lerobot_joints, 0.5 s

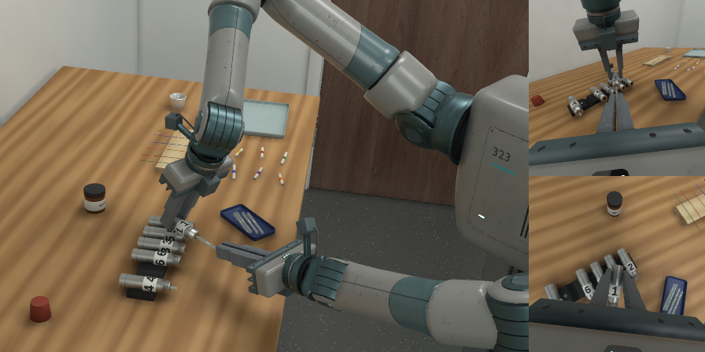R joints -31 129 12 122 89 -72 141, 472 -522 68, 0 -42 -91, -100 1 0, 24. L joints 91 -4 -113 97 -40 -13 -48, 473 -380 66, -1 -97 -26, -100 1 0, 5. Torso joints 561. Camera 1325 427 876, -66 -57 -48, -68 73 8
{"right_j1.pos": -30.9, "right_j2.pos": 129.0, "right_j3.pos": 12.2, "right_j4.pos": 122.2, "right_j5.pos": 89.4, "right_j6.pos": -71.9, "right_j7.pos": 140.5, "right_grip.pos": 19, "left_j1.pos": 91.0, "left_j2.pos": -3.8, "left_j3.pos": -113.3, "left_j4.pos": 96.7, "left_j5.pos": -40.5, "left_j6.pos": -12.9, "left_j7.pos": -48.1, "left_grip.pos": 4, "t1.pos": 561.2}

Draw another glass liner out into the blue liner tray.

{"right_j1.pos": -33.5, "right_j2.pos": 130.2, "right_j3.pos": 14.8, "right_j4.pos": 120.4, "right_j5.pos": 86.9, "right_j6.pos": -68.6, "right_j7.pos": 131.7, "right_grip.pos": 0, "left_j1.pos": 91.3, "left_j2.pos": -5.5, "left_j3.pos": -112.7, "left_j4.pos": 98.6, "left_j5.pos": -41.7, "left_j6.pos": -7.7, "left_j7.pos": -48.9, "left_grip.pos": 0, "t1.pos": 561.3}
